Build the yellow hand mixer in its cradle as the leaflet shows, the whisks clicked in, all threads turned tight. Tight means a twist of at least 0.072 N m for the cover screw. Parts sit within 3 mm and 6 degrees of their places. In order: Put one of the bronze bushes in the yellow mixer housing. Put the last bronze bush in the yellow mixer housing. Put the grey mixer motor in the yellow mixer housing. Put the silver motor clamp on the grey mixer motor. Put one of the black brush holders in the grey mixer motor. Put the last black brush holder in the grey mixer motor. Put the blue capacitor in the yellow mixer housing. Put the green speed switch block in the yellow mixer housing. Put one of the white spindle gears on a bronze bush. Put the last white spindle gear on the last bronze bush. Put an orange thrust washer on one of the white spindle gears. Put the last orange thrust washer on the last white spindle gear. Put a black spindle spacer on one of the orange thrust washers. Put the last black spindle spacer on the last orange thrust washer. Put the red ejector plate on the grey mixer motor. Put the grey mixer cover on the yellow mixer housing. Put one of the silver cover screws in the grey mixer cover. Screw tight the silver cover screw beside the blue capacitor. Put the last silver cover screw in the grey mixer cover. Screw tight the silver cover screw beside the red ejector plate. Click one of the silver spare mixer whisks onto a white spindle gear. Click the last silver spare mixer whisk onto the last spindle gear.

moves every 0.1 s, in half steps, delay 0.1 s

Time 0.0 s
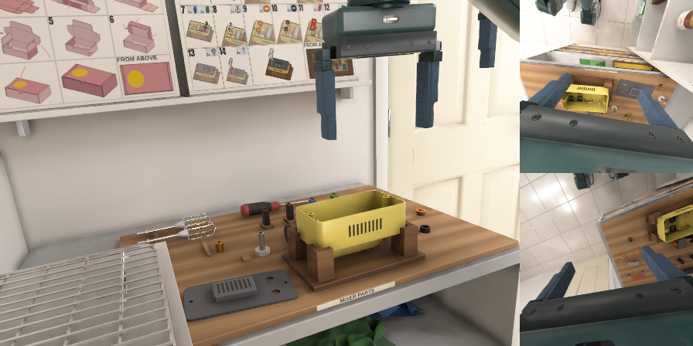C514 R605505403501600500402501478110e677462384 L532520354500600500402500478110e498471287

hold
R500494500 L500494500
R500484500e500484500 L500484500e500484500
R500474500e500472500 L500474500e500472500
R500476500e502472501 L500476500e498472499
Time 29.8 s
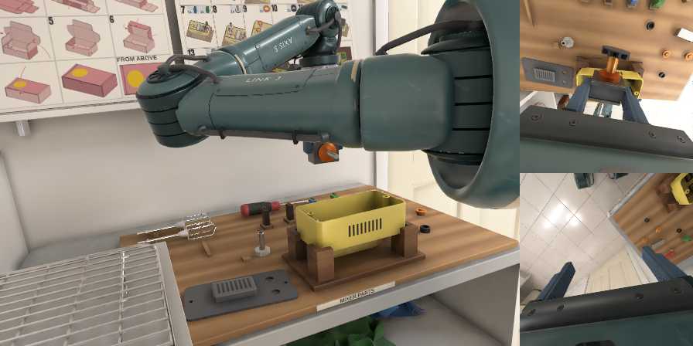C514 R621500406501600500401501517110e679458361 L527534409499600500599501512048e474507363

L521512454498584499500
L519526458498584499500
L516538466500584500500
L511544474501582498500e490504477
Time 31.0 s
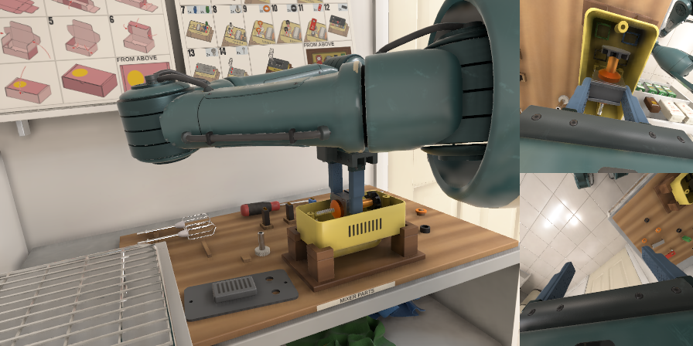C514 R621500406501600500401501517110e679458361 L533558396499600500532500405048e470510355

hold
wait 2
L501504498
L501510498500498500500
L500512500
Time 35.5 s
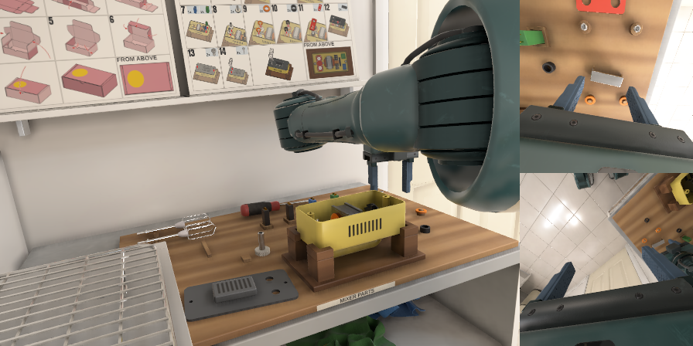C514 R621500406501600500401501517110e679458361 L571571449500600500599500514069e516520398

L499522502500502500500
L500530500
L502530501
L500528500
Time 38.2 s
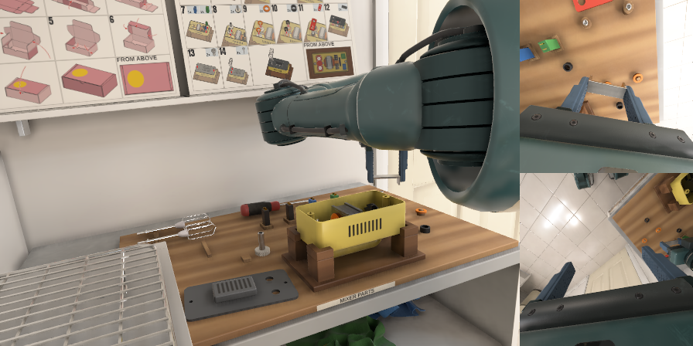C514 R621500406501600500401501517110e679458361 L565559442499600501597501477056e506515395

L430460402498562499500
L427470399497562501500
L426482396497562501500e419488419
L426494396497562501500e423486408
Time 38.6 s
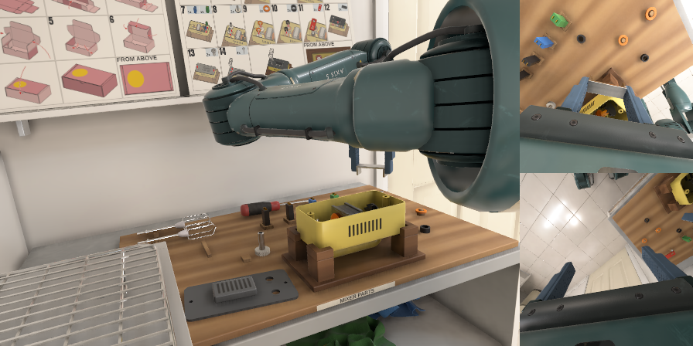C514 R621500406501600500401501517110e679458361 L550549421500600501577501436056e488512382

L431508405498556499500
L441518417498550499500
L459524442497538501500
L477526467499524502500
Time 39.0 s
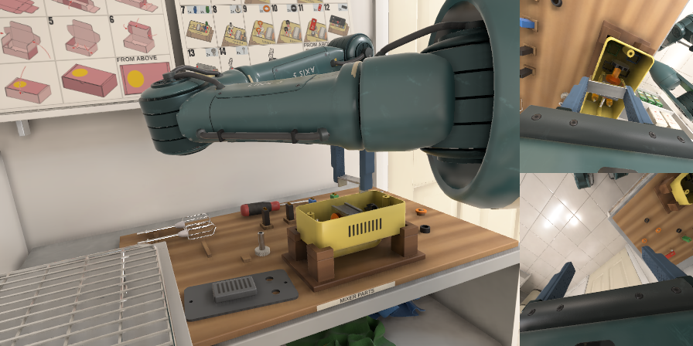C514 R621500406501600500401501517110e679458361 L536550401500600501544501410056e473510361

L491518485500512500500
hold
hold
L500500500
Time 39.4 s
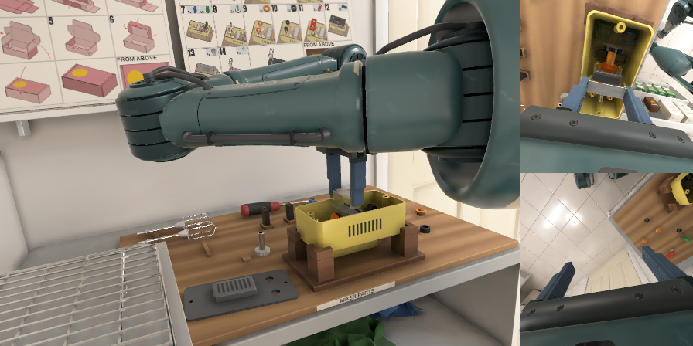C514 R621500406501600500401501517110e679458361 L533554396499600500533501406056e470510355

L500502500
L500506500
L500510500
L500512500
L500512500
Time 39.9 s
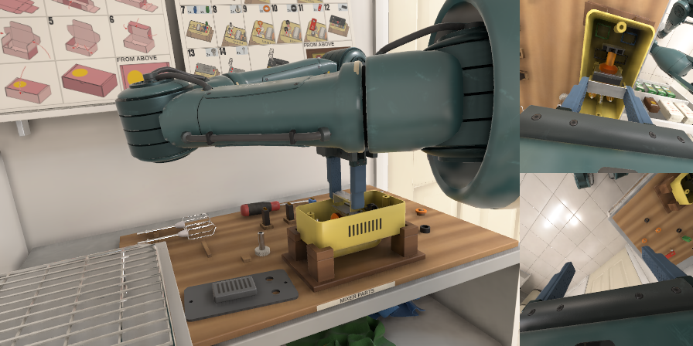C514 R621500406501600500401501517110e679458361 L533556396499600500533500406056e470510355

hold
hold
hold
L500510500
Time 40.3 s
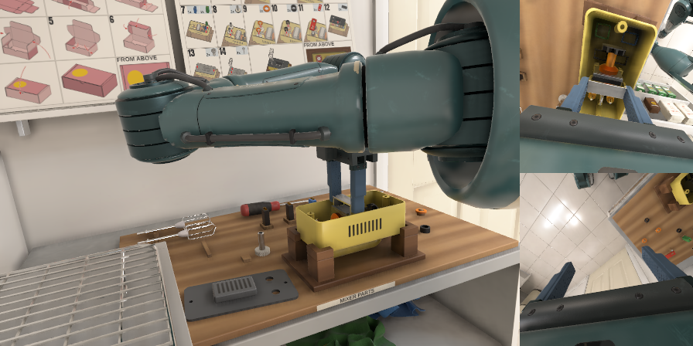C514 R621500406501600500401501517110e679458361 L533557396499600500533500406056e470510355

L500518500
L500520500
L500516500
L500510500
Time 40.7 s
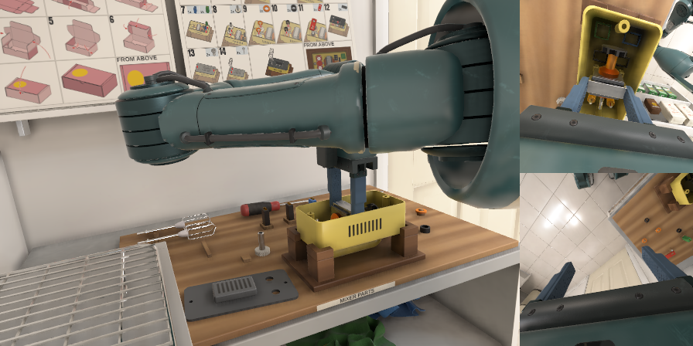C514 R621500406501600500401501517110e679458361 L533560396499600500533500406056e470511354

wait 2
L500502500
L500500500500500500510
L500500500500500500503
hold
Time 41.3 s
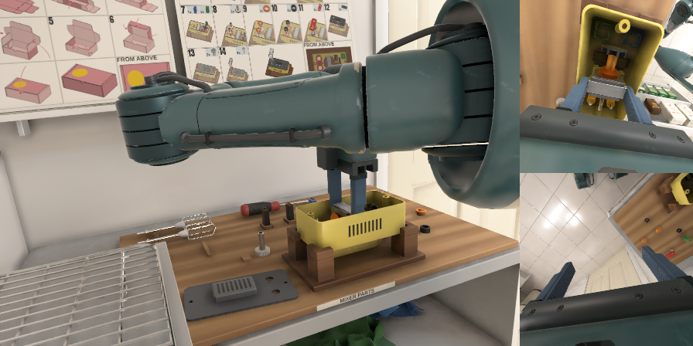C514 R621500406501600500401501517110e679458361 L533561396499600500533501406057e470511354

hold
hold
hold
L500480500
L499460502
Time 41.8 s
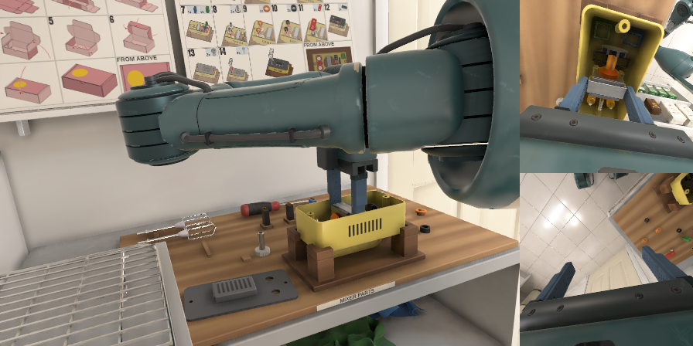C514 R621500406501600500401501517110e679458361 L533560396499600500533500406059e470511354

L495446511
L489446526498500499470
L475460561
L461482594
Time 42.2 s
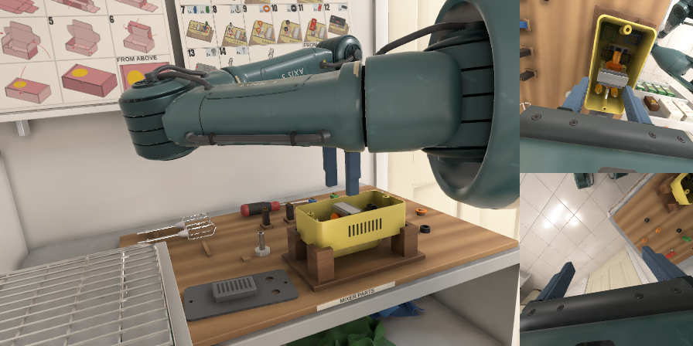C514 R621500406501600500401501517110e679458361 L531549400500600500533500406050e471510356

L453500615
L449512620
L450526618502498501500e528504548
L451538614
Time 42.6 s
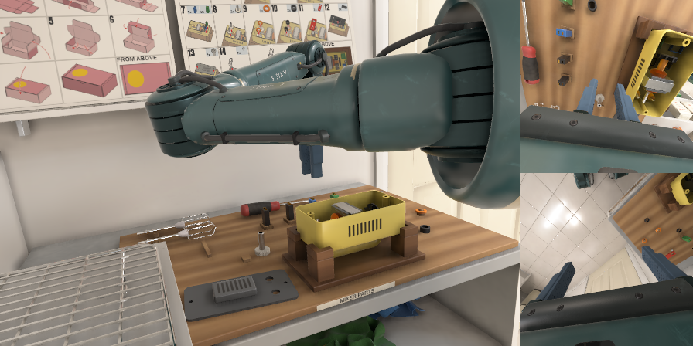C514 R621500406501600500401501517110e679458361 L521549425500600499533499406029e475511365

L457552599
L466562579
L478558549
L490548524
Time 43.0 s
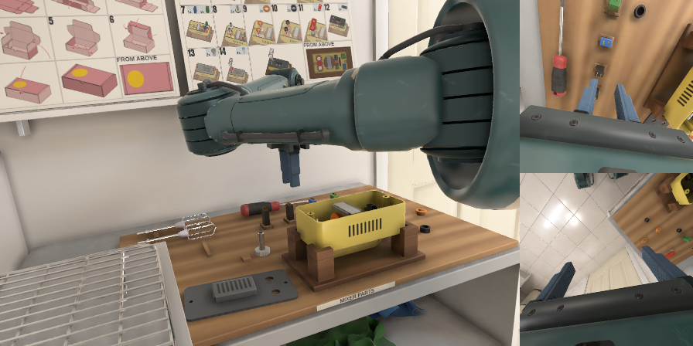C514 R621500406501600500401501517110e679458361 L513560444500600499534499406029e482513375

L497528507
hold
hold
hold
L499510502
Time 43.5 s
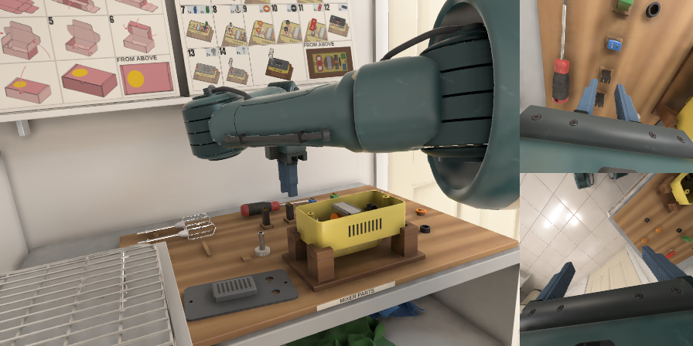C514 R621500406501600500401501517110e679458361 L512565446500600500534500406029e483515376

L499522502500498500500
L500530500
L500530500
L500528500
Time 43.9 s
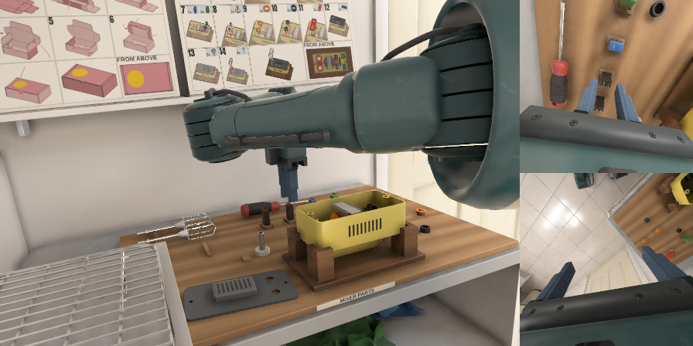C514 R621500406501600500401501517110e679458361 L512569446500600500534500406029e483516376

L500524500
L500514500
hold
hold
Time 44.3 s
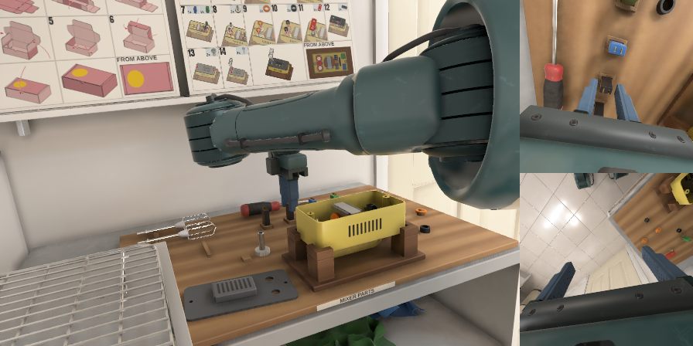C514 R621500406501600500401501517110e679458361 L512574446500600500534500406029e484518376

L500500500500500500471
hold
hold
hold
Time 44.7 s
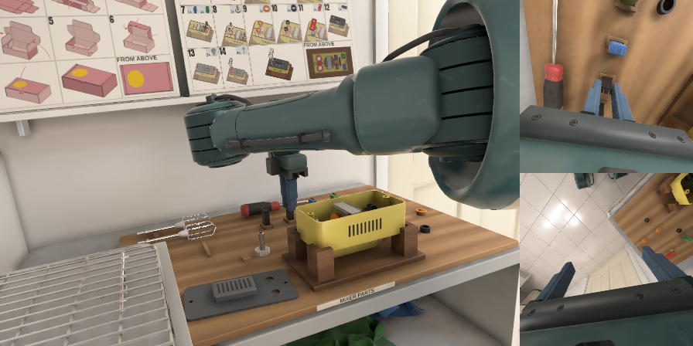C514 R621500406501600500401501517110e679458361 L512574446500600500534500406017e484518376

hold
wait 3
L500486500
L500470500
L500458500
